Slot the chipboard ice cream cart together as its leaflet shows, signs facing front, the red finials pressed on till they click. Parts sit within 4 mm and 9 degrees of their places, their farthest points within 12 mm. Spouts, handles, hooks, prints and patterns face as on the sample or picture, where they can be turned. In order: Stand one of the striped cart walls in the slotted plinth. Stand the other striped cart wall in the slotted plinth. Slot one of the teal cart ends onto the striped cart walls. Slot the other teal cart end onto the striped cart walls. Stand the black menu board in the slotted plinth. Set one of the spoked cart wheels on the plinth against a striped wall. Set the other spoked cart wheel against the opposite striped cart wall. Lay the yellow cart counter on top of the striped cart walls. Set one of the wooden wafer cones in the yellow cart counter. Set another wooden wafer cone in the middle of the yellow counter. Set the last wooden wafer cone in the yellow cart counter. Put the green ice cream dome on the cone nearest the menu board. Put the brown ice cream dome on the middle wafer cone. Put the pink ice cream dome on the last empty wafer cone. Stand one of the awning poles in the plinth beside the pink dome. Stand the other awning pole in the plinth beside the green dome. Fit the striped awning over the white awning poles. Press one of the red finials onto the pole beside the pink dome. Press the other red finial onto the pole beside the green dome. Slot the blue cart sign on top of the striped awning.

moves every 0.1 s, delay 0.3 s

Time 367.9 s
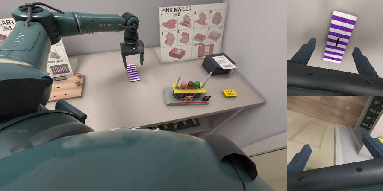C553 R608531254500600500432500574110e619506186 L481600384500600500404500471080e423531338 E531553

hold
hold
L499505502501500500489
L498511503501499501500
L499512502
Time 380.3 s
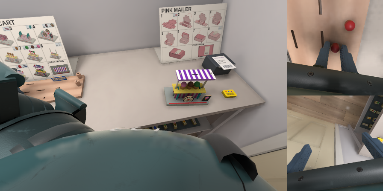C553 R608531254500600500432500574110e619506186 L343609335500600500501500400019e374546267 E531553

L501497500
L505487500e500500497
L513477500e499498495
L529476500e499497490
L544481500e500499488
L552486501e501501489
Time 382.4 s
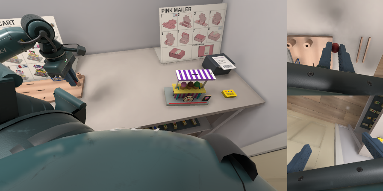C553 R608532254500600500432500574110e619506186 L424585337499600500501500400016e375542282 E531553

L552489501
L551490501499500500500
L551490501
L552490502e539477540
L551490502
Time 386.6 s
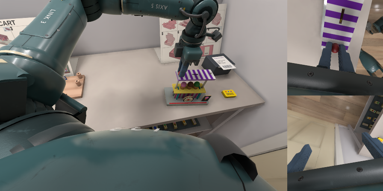C553 R608532254500600500432500574110e619506186 L535575341501600501500501400016e459515341 E531553

L500500500
hold
hold
L500497500
L499485500
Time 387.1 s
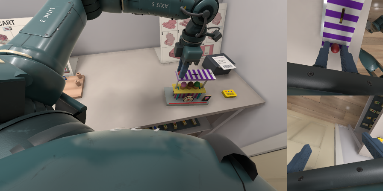C553 R608531254500600500432500574110e619506186 L534575340500600499500499400028e459514340 E531553

L495474500501500500512
L478476499
L460486498
L450498498
L446506497
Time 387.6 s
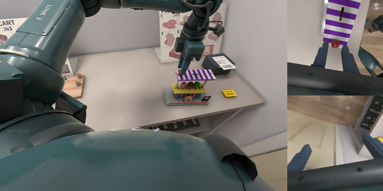C553 R608532254500600500432500574110e619506186 L533569340500600500500500400033e458511340 E531553

L446510497499500501500
L447510497
L447510497
L447510498
L446510498499500500500
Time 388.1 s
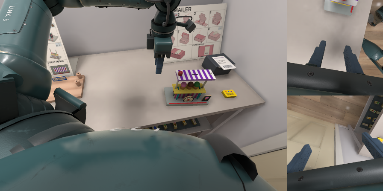C553 R608532254500600500432500574110e619506186 L508567339500600501500501400040e432513339 E531553

L447510497
L448510497500500500500
L448510498
L448510498
L447510498
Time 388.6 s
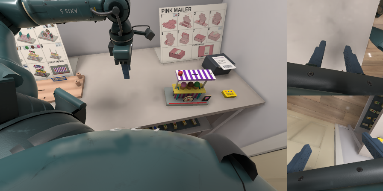C553 R608532254500600500432500574110e619506186 L478573338500600500501500400040e404522327 E531553

L447509499500500500500e469524450
L447509499e475525451
L448510499
L447510499
L447510499
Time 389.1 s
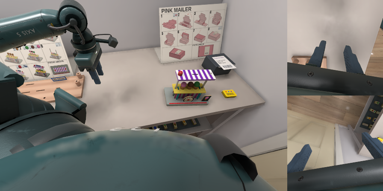C553 R608532254500600500432500574110e619506186 L448578336500600500501500400040e382534302 E531553

L447510499
L446510499501500500500
L447510499
L447510499
L446510500
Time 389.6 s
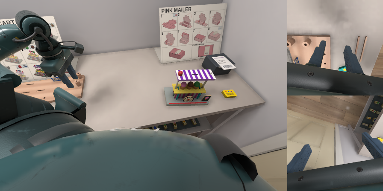C553 R608532254500600500432500574110e619506186 L419584335500600499501499400040e374543277 E531553

L447510499500500501500
L446510499e501502486
L446510499e501503491
L447510499e501502495
L447511499e500499499
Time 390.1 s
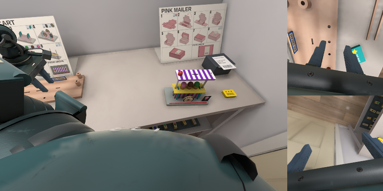C553 R608532254500600500432500574110e619506186 L389589334501600500501500400040e374544261 E531553

L450514499e500500501
L463520500
L479523501
L492516501
hold
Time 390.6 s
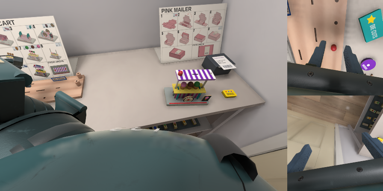C553 R608532254500600500432500574110e619506186 L361595332501600500501500400040e374545259 E531553

hold
hold
L500508499501500501489
L501516498
L501517498e502508497
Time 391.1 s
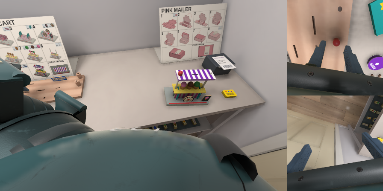C553 R608531254500600500432500574110e619506186 L355602332501600500501500400040e374545260 E531553

L501513499
L500507499
hold
hold
L500500500500501500471
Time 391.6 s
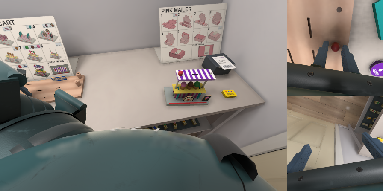C553 R608531254500600500432500574110e619506186 L355608332500600500501500400029e375548259 E531553

hold
hold
hold
hold
hold
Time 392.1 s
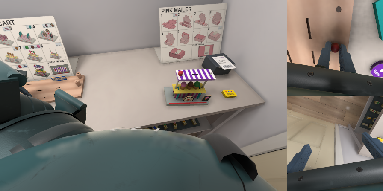C553 R608532254500600500432500574110e619506186 L355609332500600501500501400017e375548259 E531553

L501498500
L505487500
L512476501
L528475501e500497495
L544481501e500499498
L552485502
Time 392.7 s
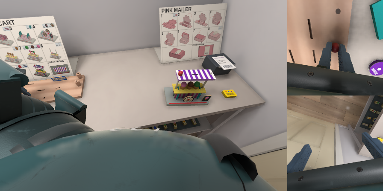C553 R608531254500600500432500574110e619506186 L357605332499600501500501400016e375547258 E531553

L553488501e500500504
L553490501499500499500e500503509
L554490502e499501513
L553490502e498499515
L553489501e499498521
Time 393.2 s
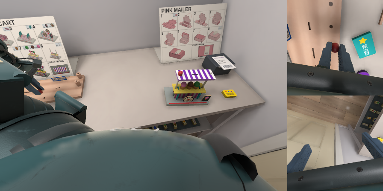C553 R608532254500600500432500574110e619506186 L381596333499600501500501400016e374546257 E531553

L553489501e499498525
L553490501
L552490501
L553489501
L552489501499499499500
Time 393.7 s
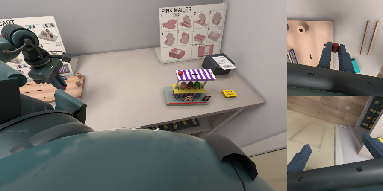C553 R608532254500600500432500574110e619506186 L410590334499600500500500400016e374545267 E531553

L552490502
L552490502
L553489502
L552489501500500500500
L551490502
